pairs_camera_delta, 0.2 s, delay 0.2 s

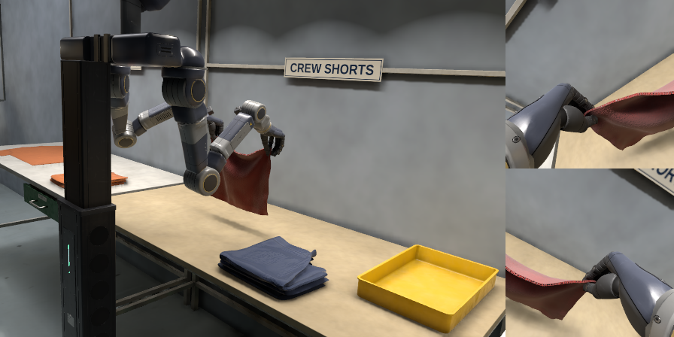R 63 -66 1659, -3 86 51, 68 -36 64, 0, tips 14 41 125, 21 54 127, 3 52 126, -13 47 122, -28 48 109. L -151 -117 1857, 12 92 38, -68 35 -64, 0, tips 16 -38 125, 23 -51 126, 4 -49 125, -12 -47 122, -27 -49 110. Base. Camera 612, 6 -98 -20

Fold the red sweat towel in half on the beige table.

R: position x=-3 y=+44 z=+9 rotation rx=-0.1 ry=+0.0 rz=+0.1 thumb thumb_x=+6 thumb_y=+39 thumb_z=-21 index index_x=-3 index_y=-24 index_z=-11 middle middle_x=+1 middle_y=-12 middle_z=-6 little little_x=+0 little_y=+0 little_z=+0 | L: position x=-3 y=+45 z=+9 rotation rx=-0.1 ry=-0.1 rz=+0.0 thumb thumb_x=+4 thumb_y=-39 thumb_z=-21 index index_x=-5 index_y=+23 index_z=-12 middle middle_x=+1 middle_y=+9 middle_z=-5 ring ring_x=+0 ring_y=+0 ring_z=+0 little little_x=-1 little_y=-1 little_z=+0 | base forward=+0 left=+0 turn_left=+0.0
